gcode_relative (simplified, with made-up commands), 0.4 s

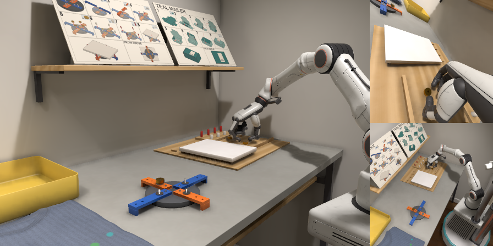R 718 -118 18, 0 0 -100, 50 87 0, 18, tips 24 39 154, 25 94 157, 9 62 105, -14 58 93, -31 55 84. Base. Camera -263 913 358, 81 -56 -18, -57 -82 0

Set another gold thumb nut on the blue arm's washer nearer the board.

G91 G1 X-5.2 Y1.8 Z-8.1 A0.0 B0.0 C0.0 S17.3
